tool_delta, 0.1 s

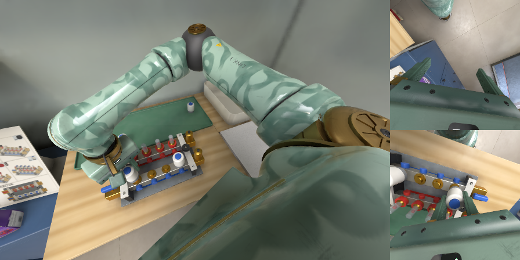R -197 387 157, 2 100 1, -62 2 -79, 36. L -446 286 -274, -1 100 0, -31 0 -95, 110. Base. Head -42 50. Camera 1409, 0 77 64, 100 0 0

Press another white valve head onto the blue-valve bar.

R503499504500500500494 L500500500 B500500500
